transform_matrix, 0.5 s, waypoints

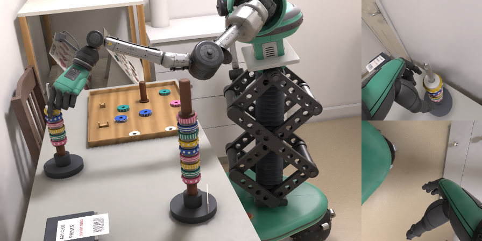R 7 -357 518, -69 16 -70, 60 -42 -69, 96, tips 15 -12 123, 21 106 124, 4 106 125, -13 107 122, -28 104 102. L 659 540 965, 35 -12 -93, -34 -94 0, 50, tips 15 -3 124, 15 -91 126, 6 -43 74, -10 -40 66, -21 -39 60. Base. Camera 243 1763 1460, 5 -91 -41, -100 -2 -7
right matrix: 0.403 0.596 -0.694 0.007 0.894 -0.418 0.160 -0.357 -0.195 -0.685 -0.702 0.518; gripper: 0.096; thumb: 0.015 -0.012 0.123; index: 0.021 0.106 0.124; middle: 0.004 0.106 0.125; ring: -0.013 0.107 0.122; little: -0.028 0.104 0.102
left matrix: 0.873 -0.340 0.349 0.659 -0.317 -0.940 -0.123 0.540 0.370 -0.003 -0.929 0.965; gripper: 0.050; thumb: 0.015 -0.003 0.124; index: 0.015 -0.091 0.126; middle: 0.006 -0.043 0.074; ring: -0.010 -0.040 0.066; little: -0.021 -0.039 0.060
base: 0.000 0.000 0.000

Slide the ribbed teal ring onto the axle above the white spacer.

right matrix: 0.403 0.597 -0.694 0.007 0.894 -0.418 0.160 -0.357 -0.195 -0.685 -0.702 0.518
left matrix: 0.803 -0.506 0.316 0.590 -0.471 -0.863 -0.183 0.470 0.365 -0.002 -0.931 0.962; gripper: 0.038; thumb: 0.015 -0.010 0.124; index: 0.015 -0.085 0.126; middle: 0.006 -0.043 0.075; ring: -0.010 -0.039 0.066; little: -0.021 -0.040 0.060
